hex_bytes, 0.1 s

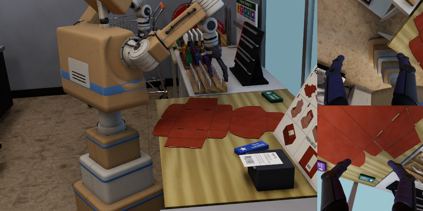R 228 506 1728, 18 98 6, -45 3 89, 91, tips 0 -56 146, 0 52 147. L -96 475 2048, 0 100 0, 59 0 -81, 126, tips 0 75 146, 0 -74 147. Base. Camera 669, -2 34 94, 100 7 0

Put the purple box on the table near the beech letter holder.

78B6BB86A83778785D5498007C780D8007C4800800800800800800800000800800800800800800800800800
